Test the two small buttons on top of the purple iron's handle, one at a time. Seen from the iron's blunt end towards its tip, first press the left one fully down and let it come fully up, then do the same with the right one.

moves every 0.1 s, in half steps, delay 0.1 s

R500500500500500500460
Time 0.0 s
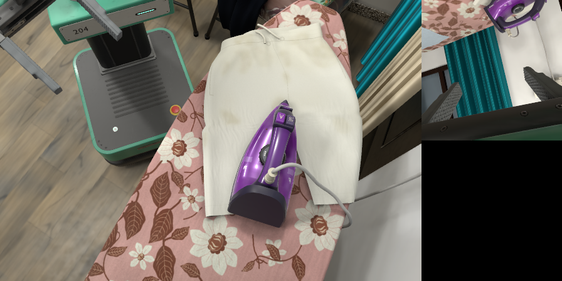C571 R456619321570535438567499574110e434562433

R507502500497496505460
R522506500492492509460
R539510500484486516500
R550514501481482521500
R556516500477478526460
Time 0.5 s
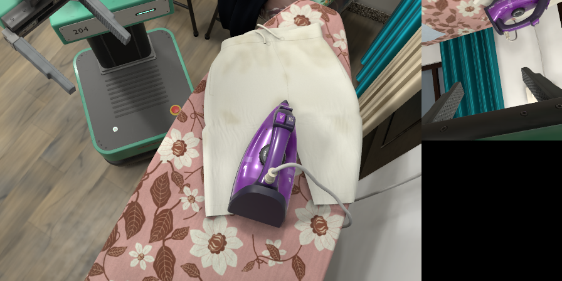C571 R465621321572537441558515580089e433562434

R556516500477478526460
R558516501477478526460
R557516503476478525460
R557518503476478525460
R556518500477478526460
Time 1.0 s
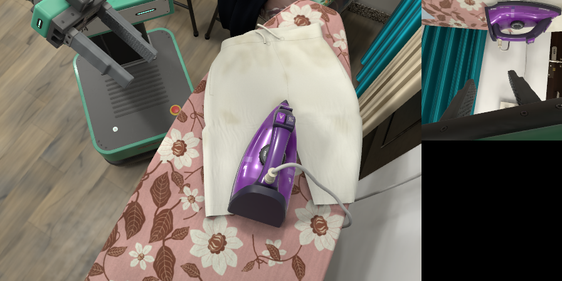C571 R478625321574541447537540584049e428562435

R556518500477480526460
R555518501477480526460
R555518501476478525500
R556518500476478525500
R556520500477478526500
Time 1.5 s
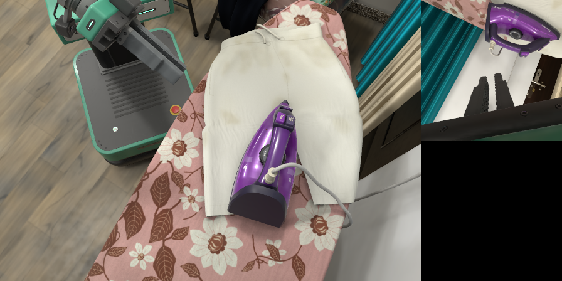C571 R492630321574547452510562578004e423562432

R556518500477478526500
R555520501477478526500
R553522500477480526500
R553520500476478525500
R553520500476478525500
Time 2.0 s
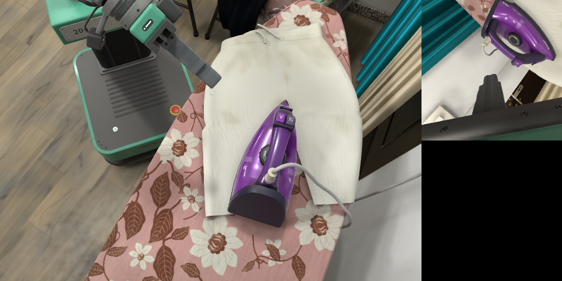C571 R506635321571555456481575563000e421561425

R554522499476478525500
R553522500477478526500
R552522499477478526500
R552522499477478526500
R552526499476480525500
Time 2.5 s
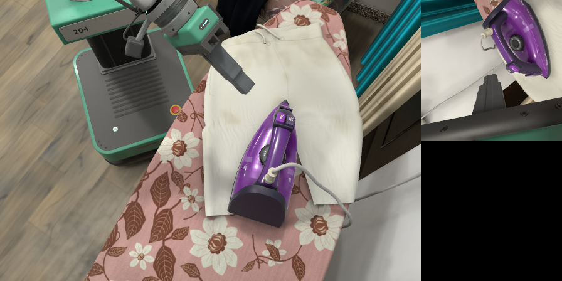C571 R519641321567562458453578540000e425561417

R552526499476480525500
R546528500477480523500
R539526500481482521500
R530526502486484517500
R522520500488488514500
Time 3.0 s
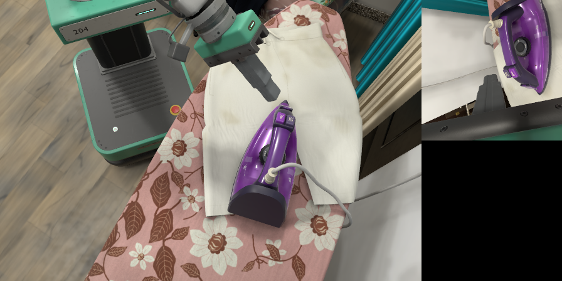C571 R531648321561567457432572516000e431562410

R512516501492492509500
hold
hold
hold
hold
R513514499
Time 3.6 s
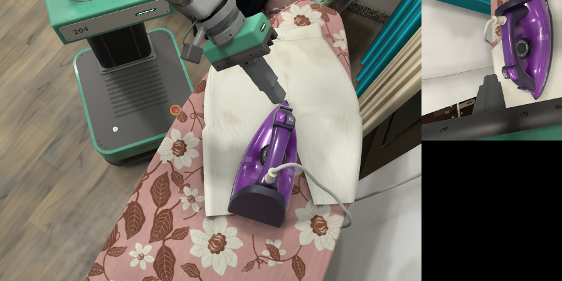C571 R532650321560567457430571512000e432562409

R526530501
R528550502
R522554503
R511552502
R504544501
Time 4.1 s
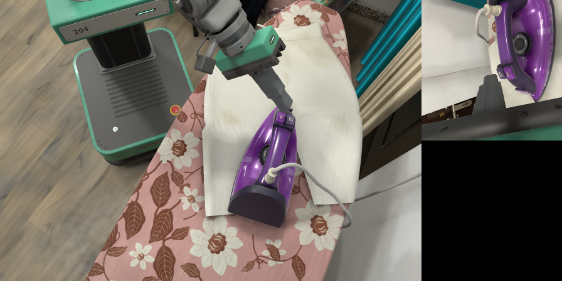C571 R537660321560567457430571512000e439565404

R502536501
R499530502
R499528502
R496530502
R494536505
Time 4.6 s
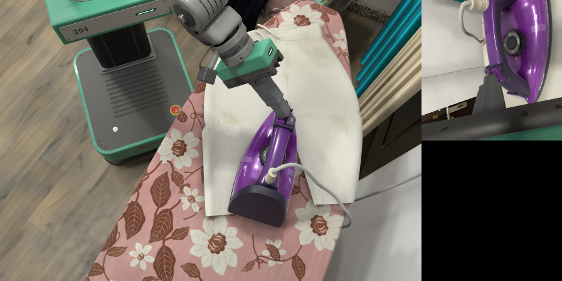C571 R537667321561566456431571511000e441566401

R493542507
R493548510
R495550511
R495550511
hold
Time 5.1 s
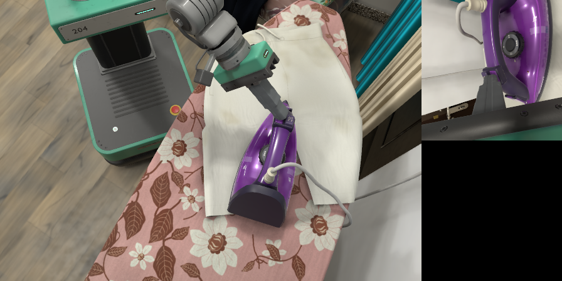C571 R537669321562563454433573509000e442567400

hold
R498528511
R500506507
R502484504
R504470501
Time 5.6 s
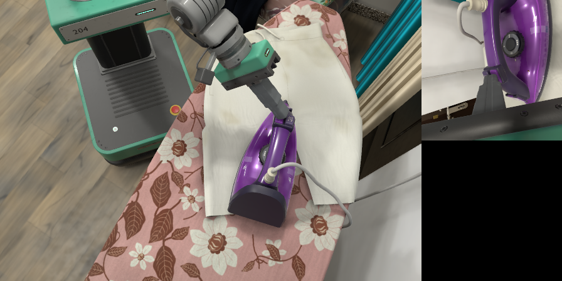C571 R537667321561565455431572511000e441566402

R513470495
R526476491
R531494490
R532506488
R519518494
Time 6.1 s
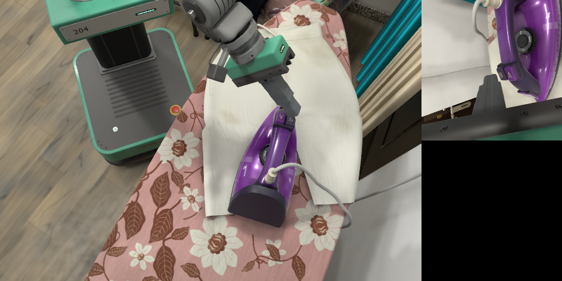C571 R543663319560567457430571512000e443567400

R508524498
R499526502
R496528502
R495530504
R495532507
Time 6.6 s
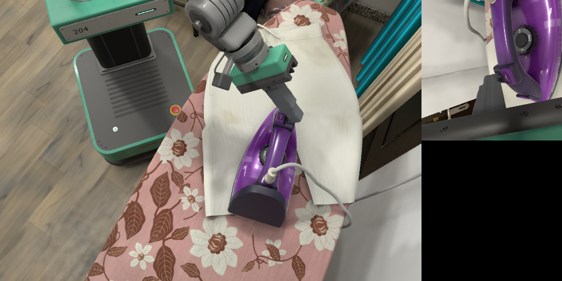C571 R544668319561566456431571512000e446568398

R494538508
R494542508
R493542507
R492542509
hold
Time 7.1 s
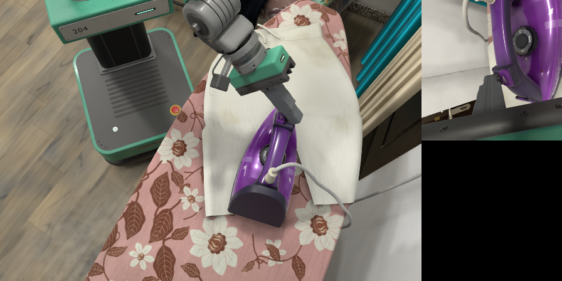C571 R544669319562564454432573510000e446569398

hold
hold
hold
R495524507
R498506506
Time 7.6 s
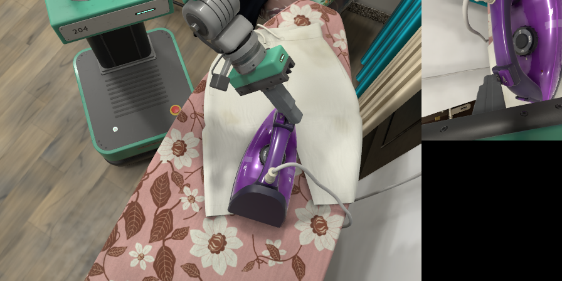C571 R543668319562564454432573510000e446569398

R501482503
R501460503505500503540
R495442504503500502540
R490430508502500501540
R477428516502500501540
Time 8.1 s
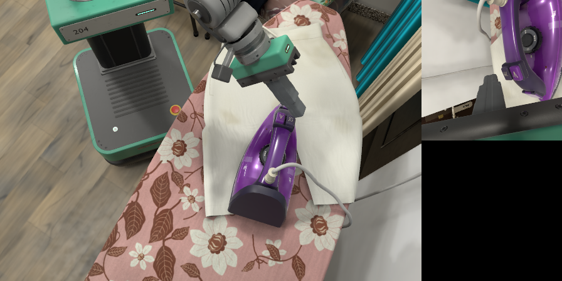C571 R543658320560567456430571512002e441565402

R470428523500500500540
R462432527500500500540
R458438529500500500540
R463450525500500500540
R472464520502500501540
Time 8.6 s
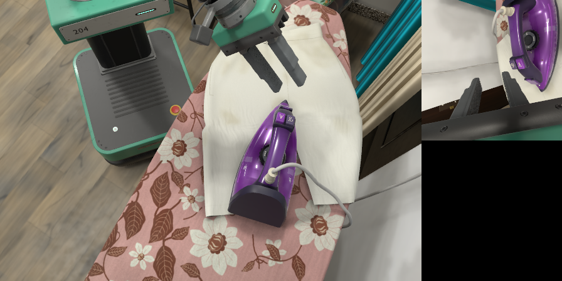C571 R534642326561566456431571512047e429561413

R486482510502500501540
R493496503502500501540
R498500499500500500540
R500500500500500500536
hold
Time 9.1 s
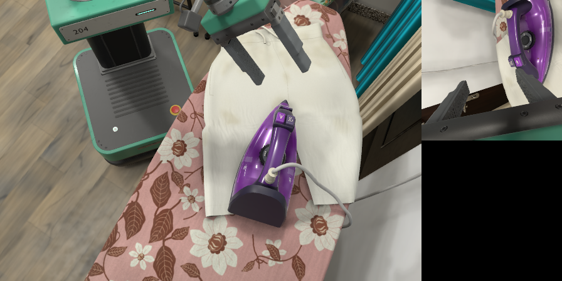C571 R532639327560567457431571512092e426561415

hold
hold
hold
hold
hold
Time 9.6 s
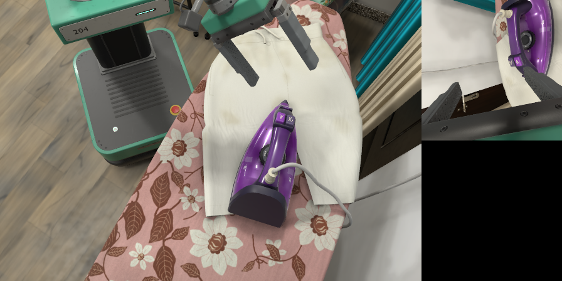C571 R532640328560567457430571512110e426561415

hold
hold
hold
hold
hold
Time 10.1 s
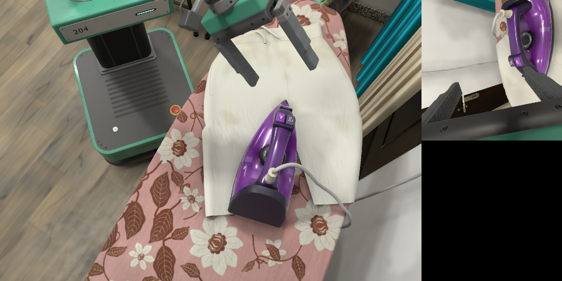C571 R532640328560567457430571512110e426561415

hold
hold
hold
hold
hold
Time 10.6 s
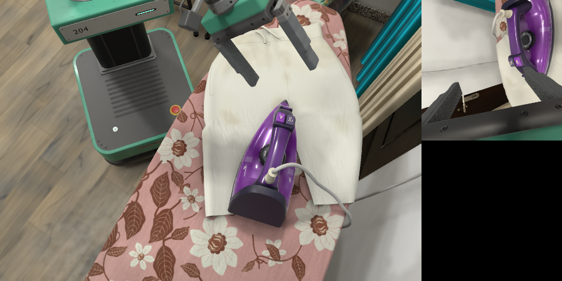C571 R532640328560567457430571512110e426561415

done
